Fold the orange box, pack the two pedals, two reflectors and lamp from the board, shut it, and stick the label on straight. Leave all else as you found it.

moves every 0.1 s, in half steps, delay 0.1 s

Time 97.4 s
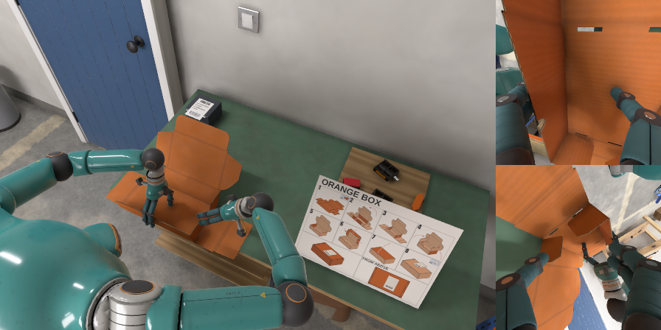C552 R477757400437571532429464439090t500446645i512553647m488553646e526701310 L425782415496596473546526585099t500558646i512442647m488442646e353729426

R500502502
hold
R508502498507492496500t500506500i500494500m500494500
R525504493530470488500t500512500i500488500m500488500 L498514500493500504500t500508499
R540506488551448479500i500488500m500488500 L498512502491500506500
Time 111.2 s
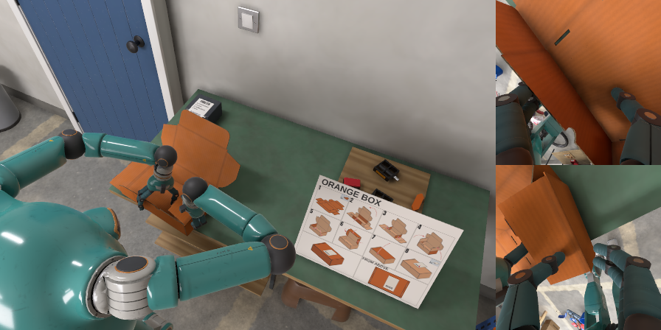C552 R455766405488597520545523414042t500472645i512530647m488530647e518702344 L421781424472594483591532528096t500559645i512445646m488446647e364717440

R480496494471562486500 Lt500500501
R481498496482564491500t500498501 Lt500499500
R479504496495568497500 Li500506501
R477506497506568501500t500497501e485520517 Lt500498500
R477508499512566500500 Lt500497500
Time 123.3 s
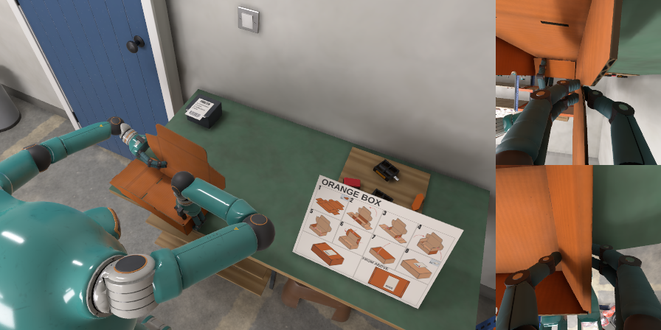C552 R454783408500600500583500444036t500466646i512519647m488519646e508710359 L425768461580533449552505585000t500510644i512497646m488496645e329732437

R509500494512500518500t500517495i500490496m500491496
R509498494515500523500t500527491i500483492m500484493
R509496494515500525500t500527490i500482492m500483493
R507498494512500520500t500522492i500481493m500482494
R505500495509500513500t500523491
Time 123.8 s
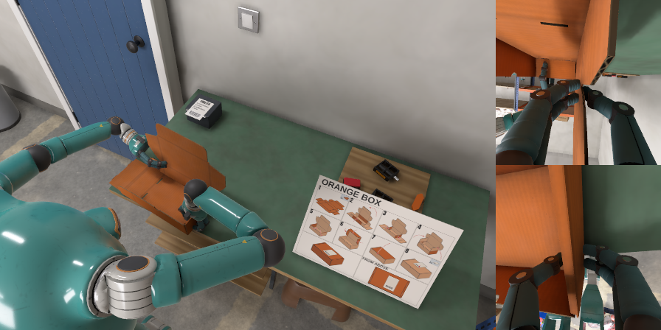C552 R456783407482598512581521445019t500476644i512512644m488512643e515711346 L425768461580533449552505585000t500510644i512497646m488496645e329732437

hold
Rt500523491i500484494m500486495
Ri500484493m500485494
Ri500483493m500485494
hold
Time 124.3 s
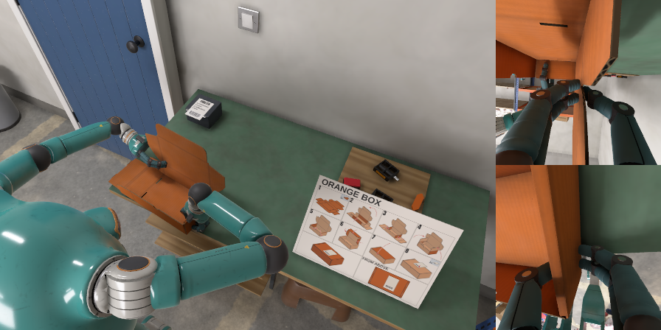C552 R456783406480597513580524446005t500485642i512506644m488506643e516711344 L425768461580533449552505585000t500510644i512497646m488496645e329732437

hold
R497500505494500491500t500518492
R495502507488500482500
R493502507485500477500
R493502507485500478500
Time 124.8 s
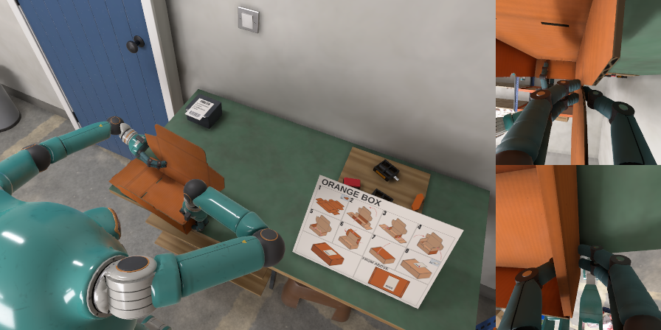C552 R456784407491599506582511444004t500485642i512506644m488506644e513711351 L425768462580533449552505585000t500510644i512497646m488496645e329732437

R495502505491500486500
Rt500516493i500483491m500484492
hold
hold
R497500507504496499500 L498502500
R494500511507494496500 L490502502500496500500
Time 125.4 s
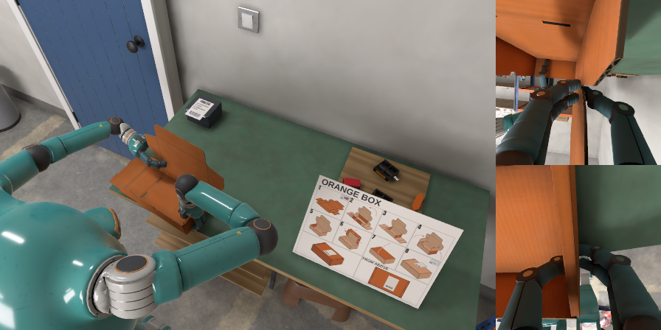C552 R456784407497600502583503444004t500485642i512506645m488506644e510711356 L424768462580533449552505585000t500510644i512497646m488496645e329732437

R489498518511492494500 L478502504500492500500
R486498523513488493500 L471502506498488500500
R487498525515486493500 L469502508498488500500
R487498525516488491500 L471502508500488500500
R488498521515490493500 L477502507500490500500
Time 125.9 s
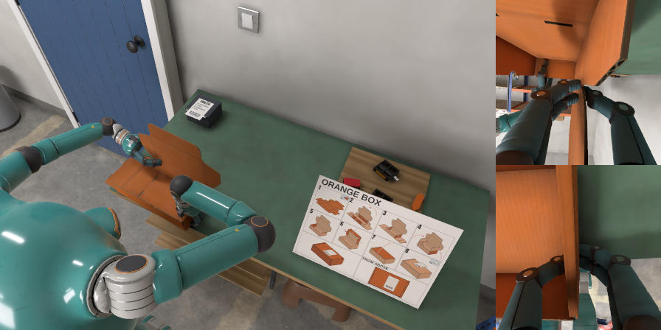C552 R454784412503599513588504453004t500485643i512507645m488506644e508711359 L418768464584533456545505589000t500510644i512497646m488496645e319733435

R493500516509494496500i500481490e494494511 L482502504500494500500
R496500509505496497500e495494507
hold
L502502498
hold
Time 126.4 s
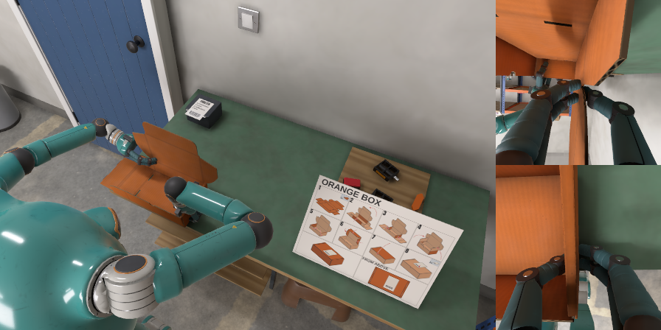C552 R452784415505598518590503456004t500485643i512506645m488505644e507711360 L415768465586533460541505591000t500511644i512497646m488496645e317733434

Lt500482491i500517491m500512495
L500502500498500500500t500494497i500506497m500504498
L499502504t500501500i500499500m500499500
L499502506498500502500t500502500i500498500m500498500
L494500509496500503500t500503500i500497500m500497500
L471500518t500504500i500496500m500496500
L447500529t500505500i500490500m500492500
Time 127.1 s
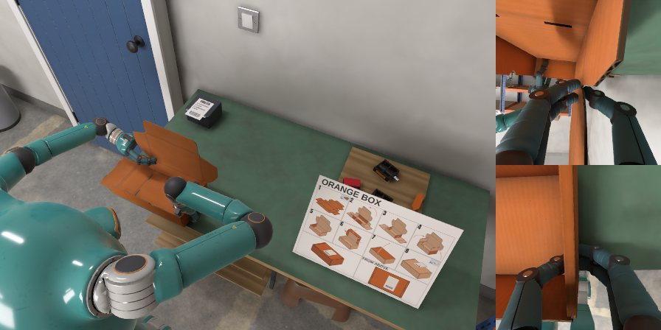C552 R452784415505598518590504456004t500485643i512506645m488505643e507711360 L413768467585533459541507591003t500514645i512494646m488492646e317732435

L433498534t500502500
L436496525502500500500t500500501i500494500
L447494482510500498500m500498501
L462488434518502496500
L495476415539502490500
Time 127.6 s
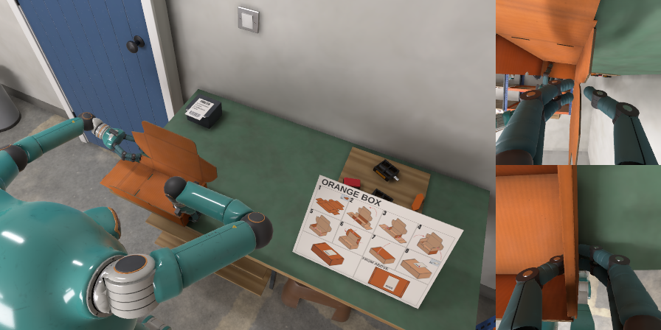C552 R452784415505598518590503457004t500485643i512506645m488505643e507711360 L398768468585534461541502591014t500516646i512486646m488485646e303730431

L533466420562504483500
L567466429570506484500
L588472439565504487500
L601480447557504488500
Rt500516493i500481489 L607486454549504492500e548512523
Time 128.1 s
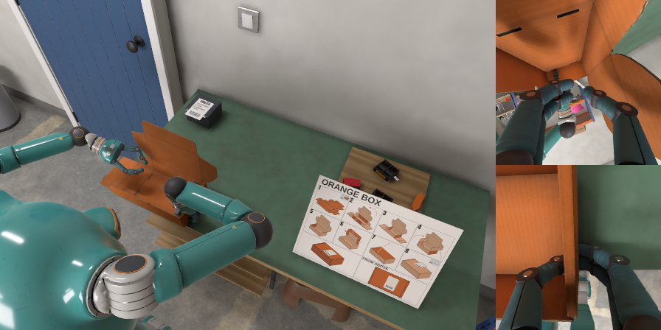C552 R452784415505598519590503456004t500485643i512506645m488505643e507711360 L412760449589540478541451577014t500516646i512485646m488485647e296730426

L610488457546504495500
L612490457544502495500
L612492459540502496500
L612498459534502495500
L611508465522500498500
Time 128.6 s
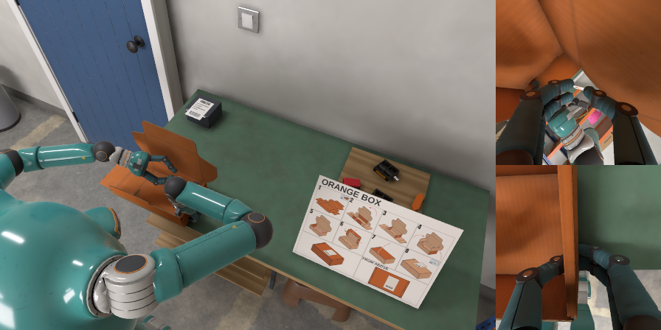C552 R452784415505598518590503456004t500484643i512506645m488505643e507711360 L442758438591541491540423549014t500516646i512485646m488485647e317735433

L608518470
L577522478
L538526488
R500500500 L509526496
L502522498
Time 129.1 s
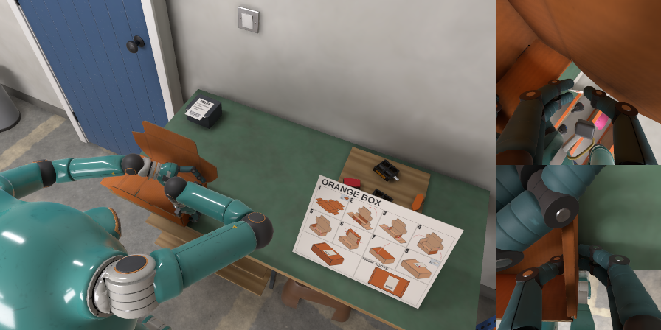C552 R452784415505598518590503456004t500484643i512506645m488505643e507711360 L462763431591541494539419544014t500516646i512486646m488485647e334743429

L498522500
L498524500i500497502
L500522502i500493503
L500518502i500490504
Li500487504m500496501
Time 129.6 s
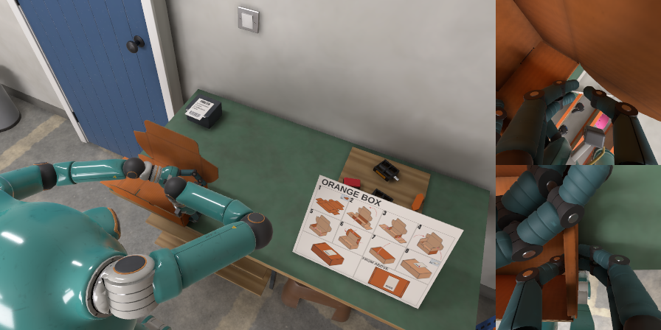C552 R452784415505598518590503456004t500484643i512506645m488505643e507711360 L462765431591540494538419545008t500516646i512493644m488489646e334744428

Li500486505m500495501
Li500484505m500494501
Rt500516493i500481488m500486493 Li500482505m500493501
Rt500514494i500483490m500488494 Li500481506
Rt500506498i500493496m500495498 L501512504i500479506m500493502
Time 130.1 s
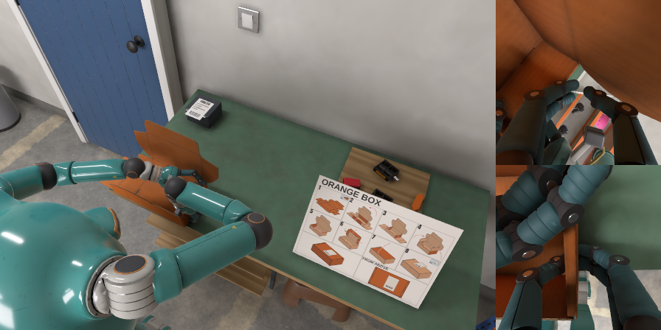C552 R452784415505598518590503456004t500484643i512506645m488505643e507711360 L462765431591540494538419545009t500516646i512492644m488488646e334744428

Rt500499500i500501500m500501500 L501508504500502502500i500478506m500493502
Rt500498500i500502500m500502500 L501504506i500478505m500493502
Rt500497500i500503500m500503500 L497502505498500502500i500478505
Rt500496500i500503500m500503500 L471498508486494521500m500499500
Rt500488501i500516501m500516502 L435496511472484544500i500482503m500504499
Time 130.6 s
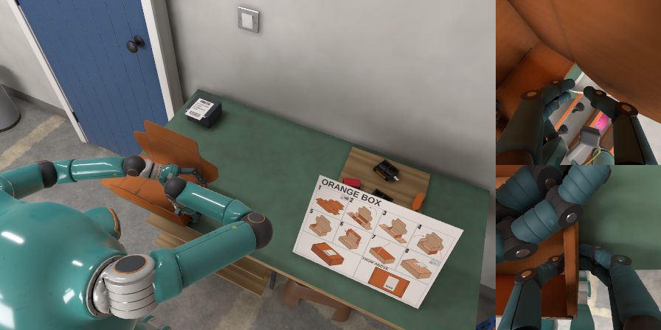C552 R452784415505598519590503457010t500481644i512509645m488508644e507711360 L461764432590543494541421546016t500516646i512485647m488480648e334742430

Rt500487501i500516501m500516502 L414508518464476562500e483452536
Rt500492502m500514502 L410524518459472572500i500505498e501442543
Rt500500501 L417544525467468578500i500514498
Ri500503500 L425558532476464584500i500515497m500501500
Rm500502500 L430562537483462587500
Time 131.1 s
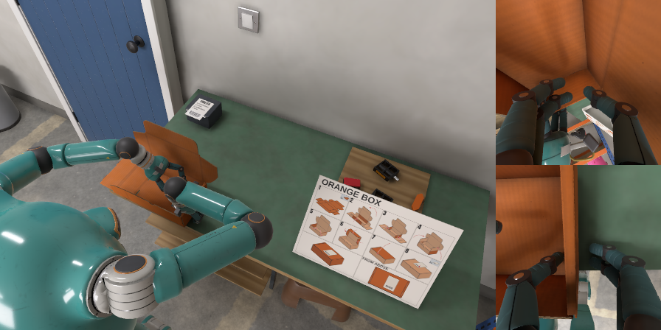C552 R452784415505598519590503457036t500471645i512525646m488524646e507711360 L439772437551586492559471575018t500516646i512478648m488484647e337730439

L432562536487464584500
R498498502493502504500 L450550526490476559500
R497494507482504510500 L476534513495490527500
R496490511478504513500 L491528506498498509500
R496488511478504513500 L497524505
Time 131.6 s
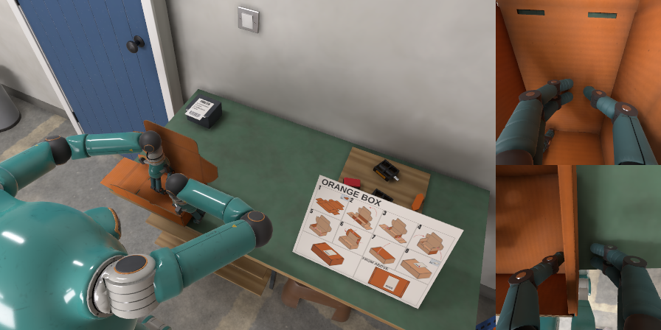C552 R452783416501599511589504455036t500472645i512526646m488526646e506710362 L426785444505599491547506588014t500516646i512484647m488485647e349726440

R499464504486502513500 L496518503
R502434500499500516500
R510416500511500526500 Lt500503501
R517416503517502535500
R532438498509524535500 Li500501500
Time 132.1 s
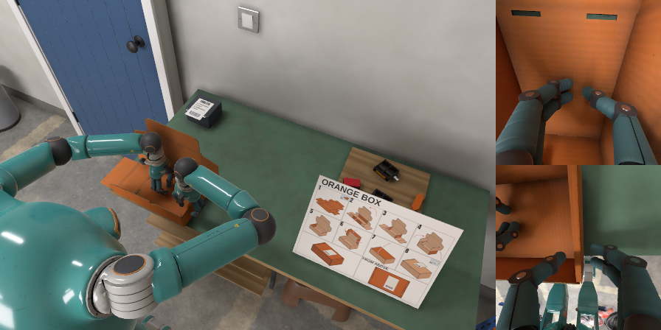C552 R452768416483598509587519454036t500473645i512526646m488526646e513703354 L426786445505599491547505588012t500514645i512484646m488485647e349726440

R549462492495550534500 Lt500504502
R561478490486566533500
R563480489484570534500 Li500501501
R559482490482568534500 Lt500505502
R555484497481564537500e515488442
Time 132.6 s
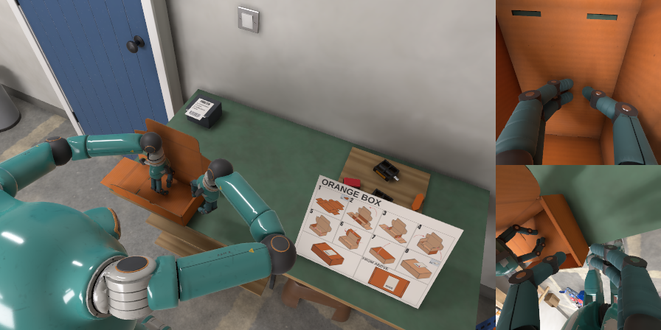C552 R466758414460590519544536418036t500473645i512526646m488526646e521700334 L426786445505599491547505588013t500515645i512485646m488485647e349726440

R546488513480560541500e509498463
R536492527477556548500 Lt500505502
R527500533476552552500
R526496540476550552500
R528500545477548549500 Lt500505503
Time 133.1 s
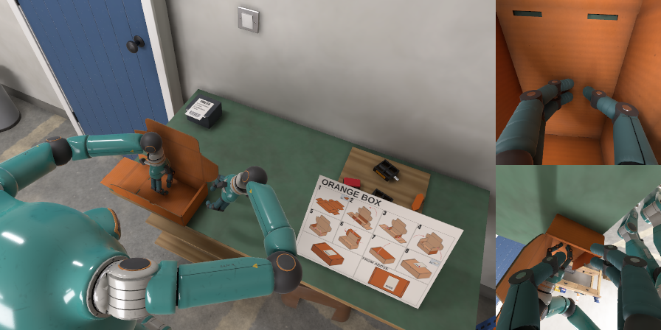C552 R476756419438573528482522404036t500473645i512526646m488526646e521705329 L426786445505599491547506588013t500515645i512485647m488485647e349726440

R527500554479546547500 Lt500506503
R502500559486530533500
R469502557495512513500
R458500525
R466498482 Lt500507503
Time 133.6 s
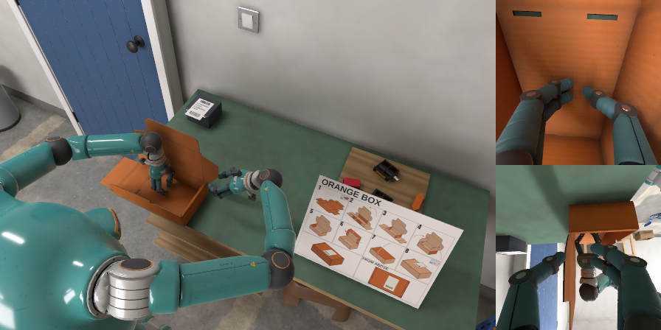C552 R475755433427557538453500412036t500473645i512526646m488526646e518711336 L426785445505599491547506588013t500515645i512485647m488485647e349726440

R469502459
R463502461500500500500t500501500
R453500471 L496518501t500508503
R447500480t500504499
R443500493t500505499
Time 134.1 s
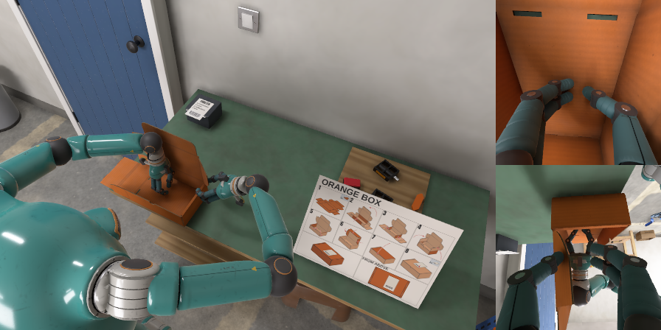C552 R465755425428557539452500412039t500470646i512526646m488526646e520710329 L426785445505599491547505588013t500515645i512485647m488485647e349726440

R442500504t500506499 Li500499500
R444500517t500506499 Lt500509502i500499499
R451500530
R469500527t500502500
Lt500509503
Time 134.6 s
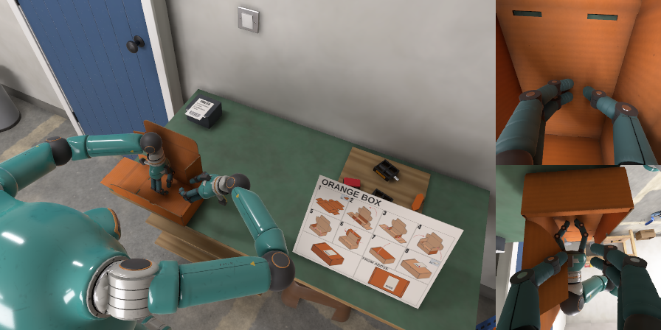C552 R452755428428557539453500412033t500476645i512526646m488526646e518711336 L426786444505599491547505588013t500515645i512485646m488485647e349726440

R523502491t500499500 Li500500501
R551502477t500498501 Lt500503501m500502499
R566502472t500497501 Lt500498499i500503499m500505498
R569500476t500496501 Lt500493498i500505498m500507498
R572500483 Lt500492498i500506498m500506498
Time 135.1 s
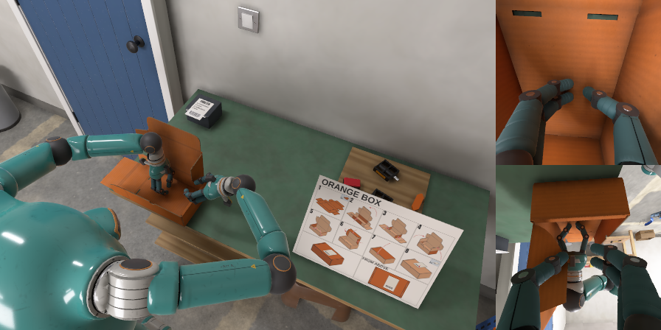C552 R461755423428557539453500412033t500475645i512526646m488526646e520709328 L426786445505599491547506588011t500515644i512485646m488487646e349726440

R571502488 Lt500492497i500506498m500505498
R548502494 Lt500497499m500502499
R518502498 L498512500498500500500t500501501i500502501m500498501
L498510502t500504502i500500502m500496501
Lt500505502i500499502m500496501
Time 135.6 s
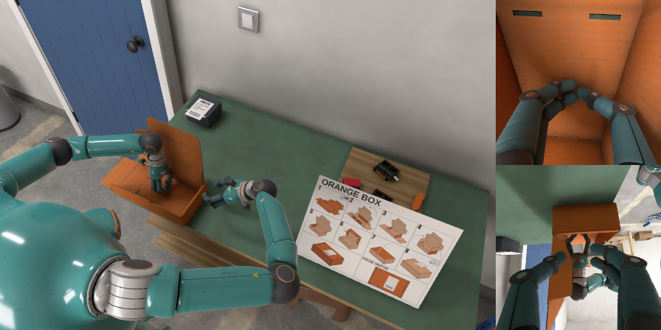C552 R473755421428557539453500412036t500473646i512526646m488526646e521709325 L425786444504599490547507588000t500507642i512489644m488491644e349726440

R498502500 L496508503t500505502i500498502m500497501
R478504484490500480500 L485478495505500497500t500512504i500491503m500491502
R452506465481502455500 L469436486511500494500t500528505i500476504m500475503
R435502452478504441500 L458404484511500492500t500536503i500469503m500465502
R431506451475504440500 L449404488505504493500t500534500i500466500m500469501
